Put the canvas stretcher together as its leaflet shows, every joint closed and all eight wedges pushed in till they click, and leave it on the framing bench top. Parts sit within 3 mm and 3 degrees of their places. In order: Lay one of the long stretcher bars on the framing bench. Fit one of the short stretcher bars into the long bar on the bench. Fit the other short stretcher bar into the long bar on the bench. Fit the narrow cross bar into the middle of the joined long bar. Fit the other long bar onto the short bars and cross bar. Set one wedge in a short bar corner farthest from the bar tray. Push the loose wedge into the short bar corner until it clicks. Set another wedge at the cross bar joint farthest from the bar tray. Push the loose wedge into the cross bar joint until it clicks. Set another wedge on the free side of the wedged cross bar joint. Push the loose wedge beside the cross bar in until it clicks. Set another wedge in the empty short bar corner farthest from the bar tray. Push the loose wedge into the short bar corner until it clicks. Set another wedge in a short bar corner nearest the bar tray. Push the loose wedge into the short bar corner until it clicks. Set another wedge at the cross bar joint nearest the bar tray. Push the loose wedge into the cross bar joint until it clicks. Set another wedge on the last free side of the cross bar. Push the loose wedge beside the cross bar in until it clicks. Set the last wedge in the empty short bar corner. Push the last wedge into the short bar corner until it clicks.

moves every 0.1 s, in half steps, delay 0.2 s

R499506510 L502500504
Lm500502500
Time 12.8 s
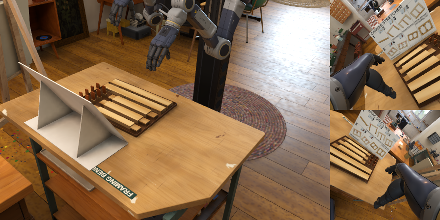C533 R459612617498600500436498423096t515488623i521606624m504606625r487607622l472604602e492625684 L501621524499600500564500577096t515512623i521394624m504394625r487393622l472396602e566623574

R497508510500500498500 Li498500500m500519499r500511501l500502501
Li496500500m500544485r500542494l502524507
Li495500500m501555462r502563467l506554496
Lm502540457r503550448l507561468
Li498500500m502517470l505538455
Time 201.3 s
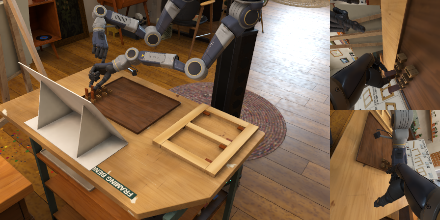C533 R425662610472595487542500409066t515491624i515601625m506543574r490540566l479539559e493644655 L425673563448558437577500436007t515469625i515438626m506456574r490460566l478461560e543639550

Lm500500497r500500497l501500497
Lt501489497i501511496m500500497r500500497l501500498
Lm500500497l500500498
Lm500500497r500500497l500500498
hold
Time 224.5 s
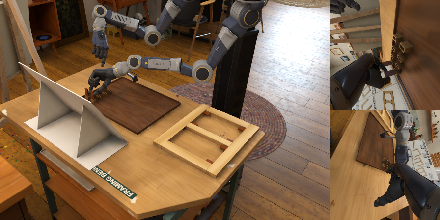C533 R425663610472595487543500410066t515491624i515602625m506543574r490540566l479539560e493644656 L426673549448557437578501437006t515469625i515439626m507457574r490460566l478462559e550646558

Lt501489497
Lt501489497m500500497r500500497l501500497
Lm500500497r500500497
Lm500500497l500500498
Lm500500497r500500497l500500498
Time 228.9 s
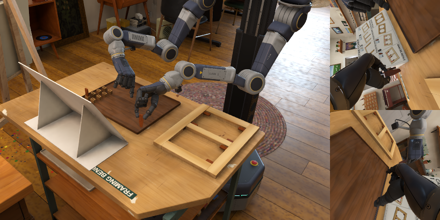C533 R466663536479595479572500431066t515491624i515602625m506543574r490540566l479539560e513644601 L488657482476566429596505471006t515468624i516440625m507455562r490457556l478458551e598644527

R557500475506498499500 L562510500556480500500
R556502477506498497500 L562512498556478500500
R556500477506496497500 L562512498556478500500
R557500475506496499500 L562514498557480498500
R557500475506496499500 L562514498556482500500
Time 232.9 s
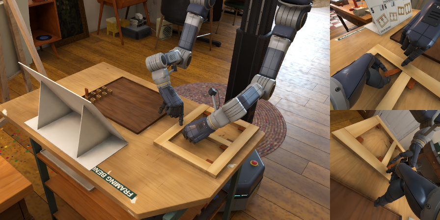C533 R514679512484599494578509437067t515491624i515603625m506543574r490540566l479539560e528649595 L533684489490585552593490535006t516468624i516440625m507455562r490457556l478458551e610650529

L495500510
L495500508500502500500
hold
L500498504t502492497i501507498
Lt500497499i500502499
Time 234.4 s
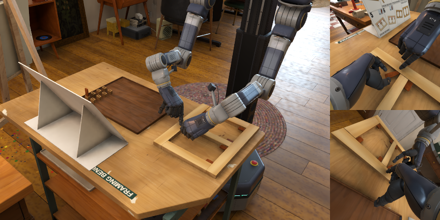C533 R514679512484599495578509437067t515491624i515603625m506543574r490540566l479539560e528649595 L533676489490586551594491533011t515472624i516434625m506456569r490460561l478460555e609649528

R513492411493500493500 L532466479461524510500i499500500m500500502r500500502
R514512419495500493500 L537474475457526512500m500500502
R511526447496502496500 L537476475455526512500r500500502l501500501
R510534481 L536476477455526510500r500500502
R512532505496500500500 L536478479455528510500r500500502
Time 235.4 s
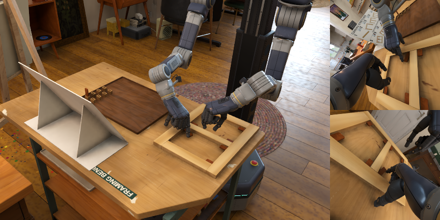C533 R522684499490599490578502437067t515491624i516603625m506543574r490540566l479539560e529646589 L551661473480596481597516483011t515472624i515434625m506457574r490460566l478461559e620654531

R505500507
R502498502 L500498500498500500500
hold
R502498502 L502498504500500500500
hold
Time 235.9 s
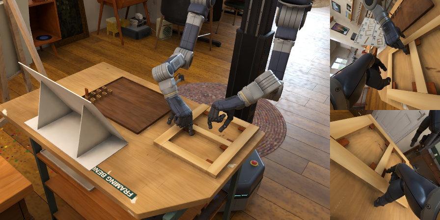C533 R524684501490599490577502437067t515491624i515603625m506543574r490540566l479539560e530648590 L553660470476593470595516475011t515472624i515434625m506457574r490460566l478461559e622654533

hold
hold
R502498502
R502496502
hold
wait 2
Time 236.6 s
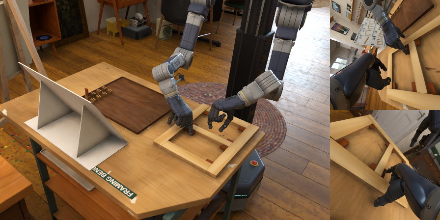C533 R524684501490599491577502437067t515491624i515603625m506543574r490540566l479539560e530648590 L554660471476593471595516475011t515472624i515434625m506457574r490460566l478461559e622654533

R503500494
R505500486
R516500485
R523500490
R526500503500500502500
R521500514t500506501i500496501
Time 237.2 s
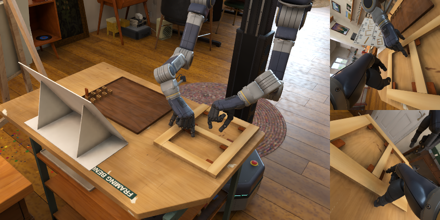C533 R527684498490599491578502437067t515491624i515603625m506543574r490540566l479539560e530647588 L554660471476593471595516475011t515472624i515434625m506457574r490460566l478461559e622654533

R511500515t500514501i500488501
R503500512t500501500i499488500
R499500510i499490500 L500500500
R497500508t500507501i500496501m500500499r500500499l500500499
R497498506t501527500i502481500m500500497r500500497l501501498
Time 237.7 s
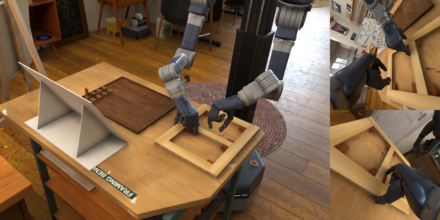C533 R529684500489599490578502437057t515495624i514591625m506543574r490540566l479539560e532649591 L554660471476593471595516475011t515472624i515434625m506457574r490460566l478461559e622654533

R498498504t502541497i503467497l501500497
R498500502500500498500t502538494i503465494m500500497r500500497l501501497
R500500502498500498500t502537493i503463493m500500497r500500497
R500498502t502537493i503463492m500500497l500500498
R500498502498500500500i504463492m500500497r499500497l500500498
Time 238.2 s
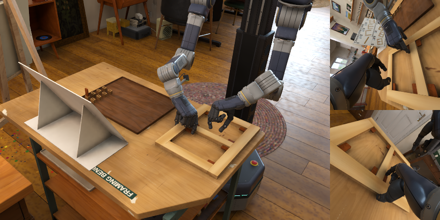C533 R529684501490599490578501437042t515508625i515586626m506544570r491540562l479540556e532649592 L554660471476593471595516475011t515472624i515434625m506457574r490460566l478461559e622654533

Rt503536493m500500497l500500498
Ri504464493m500500497r500501497l500501498
Rm500500497l500501498
Rt502528496i502472496
Rt500510500i500490500m500500501r500499501l500499500
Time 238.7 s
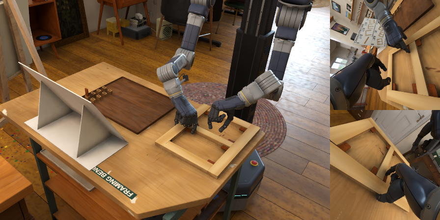C533 R529684501491599489578500437042t515507625i516586626m507544565r490541558l479541553e532649592 L554660470476593471595516475011t515472624i515434625m506457574r490460566l478461559e622654533

R502498502t500499500i500501500m500500502l500499501
Rt500498500i500502500
Rt500497500i500503500
Rt500497500i500504500
Rt500488499i500513499m500500504r500500502l500500503
Rt500488499m500500506
Ri499508499m500500506r500501504l500500503
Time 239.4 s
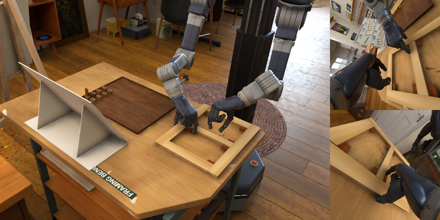C533 R529684501491599489578500437054t515500625i516594626m506543567r490540559l478540554e532649592 L554660471476593471595516475011t515472624i515434625m506457574r490460566l478461559e622654533

Rl500500503
Ri499501500m500500502r500501503
Rr500500502
Rr500500502l501500501
R502498500r500500502
hold
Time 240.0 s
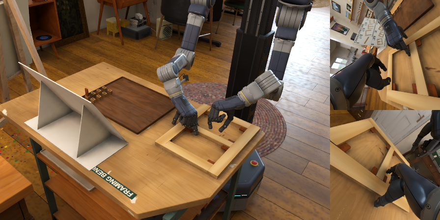C533 R529684501491599489578500437066t515491624i515601625m506543574r491541565l478540559e532649592 L554660471476593471595516475011t515472624i515434625m506457574r490460566l478461559e622654533

R502492500
R502482502
R502454502
R500426502
R500414502
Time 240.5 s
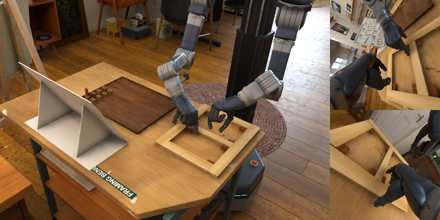C533 R529679501491599489578500437066t515491624i515601625m506543574r491541566l479540559e531648591 L554660470476593471595516475011t515472624i515434625m506457574r490460566l478461559e622654533

R500420502
R502450502
hold
R502498502
hold
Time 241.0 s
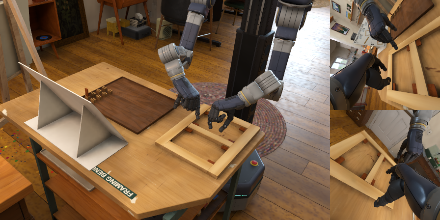C533 R529664501491599489578500437066t515491624i515601625m506543574r491541566l479540559e529645587 L554660470476593471595516475011t515472624i515434625m506457574r490460566l478461559e622654533

B500499499
B501494491
B502485476
B503474459
B504465445
B504459437
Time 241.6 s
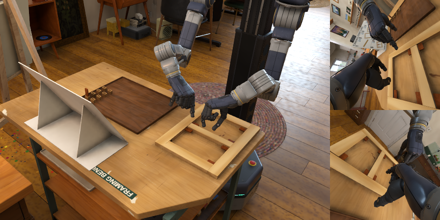C533 R518663509489599490573501432066t515491624i515601625m506543574r491541566l479540559e522645595 L540660477474593473593517468011t515472624i515434625m506457574r490460566l478461559e612654535

B502457434
B501459436
B502464444
B503472457
B503483473
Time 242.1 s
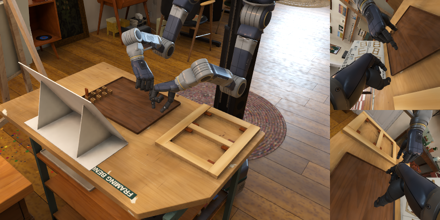C533 R480663546488599492555500417066t515491624i515601625m506543574r491541566l479540559e507647630 L494659510469593479583516447011t515472624i515434625m506457574r490460566l478461559e580655550

hold
hold
hold
hold
hold
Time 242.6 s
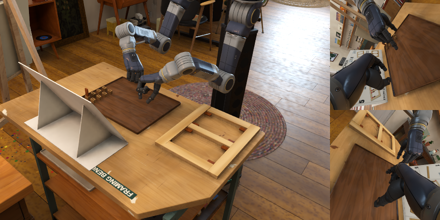C533 R475663553487599493551501414066t515491624i515601625m506543574r491541566l479540559e504647636 L487660516468593481581517444011t515472624i515434625m506457574r490460566l478461559e573655553

hold
hold
hold
R497500510 L497500508498500502500
R465500549498502504500 L460502540487500505500
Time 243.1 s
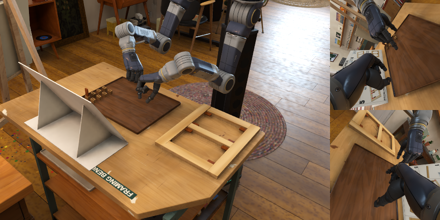C533 R474663554487599493551500414066t515491624i515601625m506543574r491541566l479540559e504647636 L486660517468593481581516443011t515472624i515434625m506457574r490460566l478461559e573655553

R431500590495504506500 L418504576477502510500
R413500610495506508500 L398506594471502511500
R411498610495506508500 L398506596469500513500
R415500606497504508500 L398506592471500513500
R415500606497504508500 L401506591471502513500
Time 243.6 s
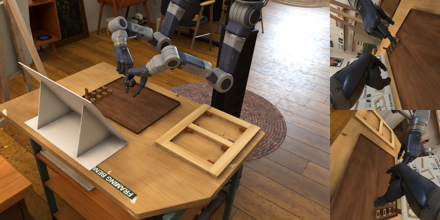C533 R456663575482598490548500412066t515491624i515601625m506543574r491541566l479540559e503649645 L466660534461584463579511440011t515472624i515434625m506457574r490460566l478461559e570655557

R415500606497506508500 L398506592469502513500
R415500606495506508500 L398506594468502515500
R413498608495504508500 L398506594470502515500
R420500601497504508500 L403510587473502513500
R452500564 L422518557479502510500
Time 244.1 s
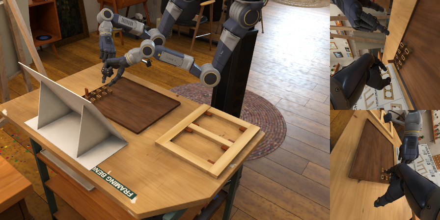C533 R432662603474596487544500410066t515491624i515601625m506543574r491541566l479540559e496646654 L438661556452566443578503438011t515472624i515434625m506457574r490460566l478461559e555650561

L445530523487502507500
L464536494
R504500498 L476538482498502502500
L485526484
L494514495
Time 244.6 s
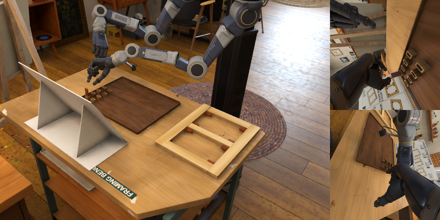C533 R425662610472595487543500410066t515491624i515601625m506543574r491541566l479540559e493644656 L423668560448558437577500437011t515472624i515434625m506457574r490460566l478461559e545644564

hold
L502502504
hold
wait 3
R502504504 L501502508
L501504508
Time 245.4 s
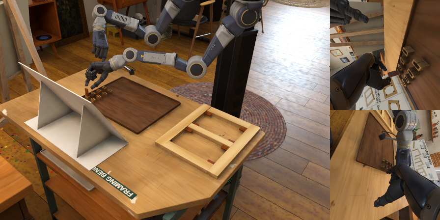C533 R425662610472595487543500410066t515491624i515601625m506543574r491541566l479540559e493644656 L422670559448557437577500436011t515472624i515434625m506457574r490460566l478461559e545643564

hold
hold
L494506499
L489512493
L489514491
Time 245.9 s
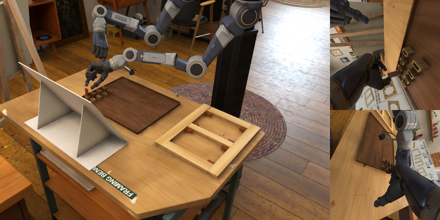C533 R425662610472595487543500410066t515491624i515601625m506543574r491541566l479540559e493644657 L422670559448557437577500436011t515472624i515434625m506457574r490460566l478461559e544643564

L491514491
L494508495
L498506500
hold
hold
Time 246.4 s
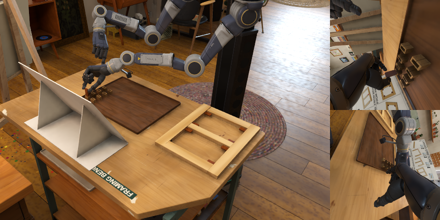C533 R425662610472595487543500410066t515491624i515601625m506543574r491541566l479540559e493644657 L419673556448557437577500436011t515472624i515434625m506457574r490460566l478461559e542641563

Lt500498500i500504500
Lt500497500
Li501505500
Lt500497500i501505500
hold
Lt500499500i500502499
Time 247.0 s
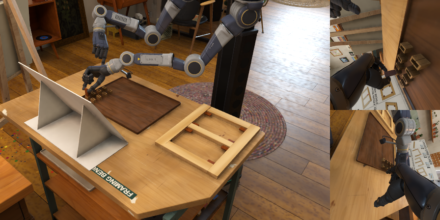C533 R425662610472595487543500410066t515491624i515601625m506543574r491541566l479540559e493644657 L418673556448557437577500436007t515469624i516438625m506457574r490460566l478461559e542641563

Lt500495499i500506498m500500499r500500499l501500499
Lt501490497i501509496m500500497r500500497l501500497
Lt501489497i502510497
Lt501489497m500500497r500500497l501500497
Lm500500497r500500497
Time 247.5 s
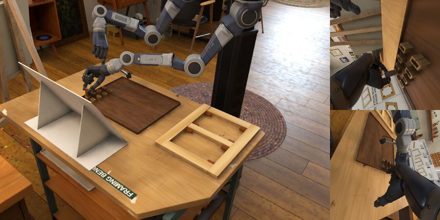C533 R425662610472595487543500410066t515491624i515601625m506543574r491541566l479540559e493644657 L419673556448557437577500436005t515469624i516440625m506457572r490460564l479461557e542641563

Li501510497m500500497l500499498
Lm500500497r500500497l500500498
hold
Lm500500497r500499497l500499498
hold
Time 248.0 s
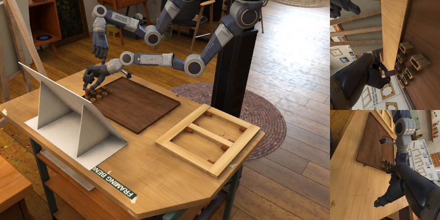C533 R425662610472595487543500410066t515491624i515601625m506543574r491541566l479540559e493644657 L419673556448557437577500436005t515468624i516440625m506457567r490460560l479460554e542641563

Lm500500497l500499498
L502496504m500499498r500499498l500499499
L502466504
L502432504
L502418504m500499499r499498499
L502424504
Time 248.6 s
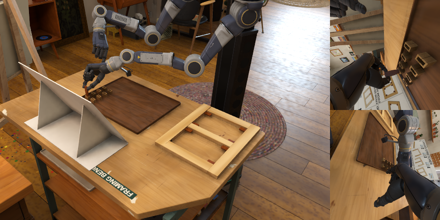C533 R425662610472595487543500410066t515491624i515601625m506543574r491541566l479540559e493644657 L419666556448557437577500436005t515468624i516440625m506456564r490459556l478458551e542641562

L502452504
R500502504
hold
hold
B500501501
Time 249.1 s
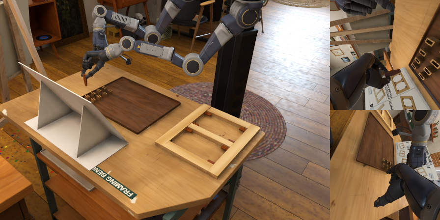C533 R425663610472595487543500410066t515491624i515601625m506543574r491541566l479540559e493644657 L419655556448557437577500436006t515468624i516440625m506455563r490457556l478458551e540639561

B499506509
B497516524
B494527541
R511496493500500502500 B493537554
R513496495 B491542562
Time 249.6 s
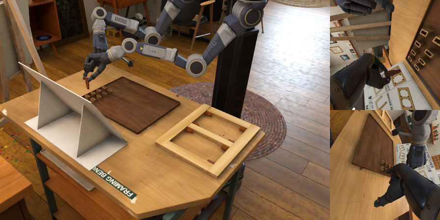C533 R430663596474595485549500413066t515491624i515601625m506543574r491541566l479540559e495644646 L427656541453557433581499442006t515468624i516440625m506455563r490457556l478458551e549639554

L510498503500502500500 B491544565
B490541563
B489534556
B491526542
B496516527
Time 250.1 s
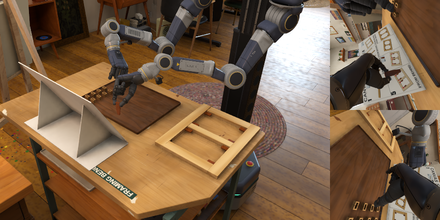C533 R459662547477595479568500426066t515491624i515601625m506543574r491541566l479540559e509644609 L469654494468557424592500461006t515468624i516440625m506455563r490457556l478458551e583639532

hold
hold
hold
hold
hold
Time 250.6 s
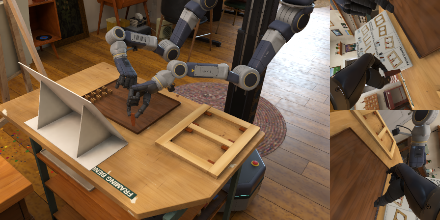C533 R464663537478595478571500430066t515491624i515601625m506543574r491541566l479540559e512643602 L476656484472557423594500466006t515468624i516440625m506455563r490457556l478458551e590638529

hold
hold
hold
hold
hold
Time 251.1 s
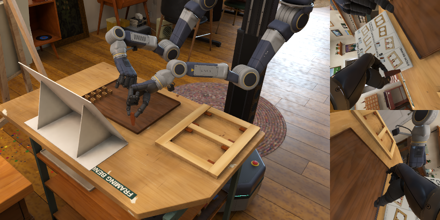C533 R465663537478595478571500430066t515491624i515601625m506543574r491541566l479540559e512643602 L477656484472557423594500466006t515468624i516440625m506455563r490457556l478458551e590638529

R516498483502498500500 L524502496517484510500
R525500466 L545506492534468519500
R530500461504498502500 L553508489542462524500
R530498463504498502500 L553508489542462524500
R530498463502496500500 L553508491542462522500
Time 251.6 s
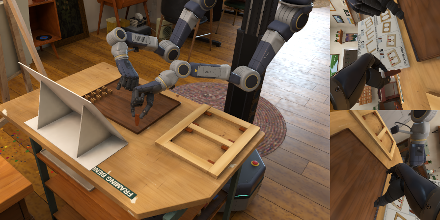C533 R468663532478595479572502431066t515491624i515601625m506543574r491541566l479540559e513643600 L484657483478570431598516486006t515468624i516440625m506455563r490457556l478458551e594643532

R528500463502496500500 L553508489540460522500
R528500463504498500500 L553508489540460522500
R528498463504498500500 L553510489540462522500
R530498463502496500500 L555510489540462522500
R530500463502496500500 L555510489542462522500
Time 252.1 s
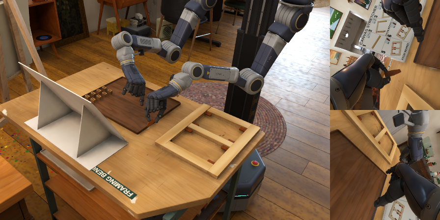C533 R476663522478596482574504433066t515491624i515601625m506543574r491541566l479540559e514642595 L498661481482588455589534530006t515468624i516440625m506455563r490457556l478458551e600649539

R528500463502498502500 L555510489542462522500
R528500463502498502500 L555512489542462522500
R530500463502496500500 L555512489540462522500
R530500463504496500500 L555512489540462522500
R528498463 L555512489540462522500
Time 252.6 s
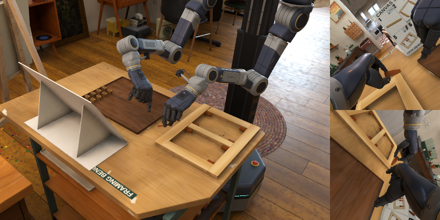C533 R483664511478596484576506435066t515491624i515601625m506543574r491541566l479540559e515639590 L513664480472595484563531572006t515468624i516440625m506455563r490457556l478458551e607653543

R528500463502498500500 L555512489542462522500
R530504465504498500500 L555514491540464522500
R534510461 L553518491538466520500
R542526458500498500500 L541530490531472515500
R548544459500498500500 L527540493521480510500
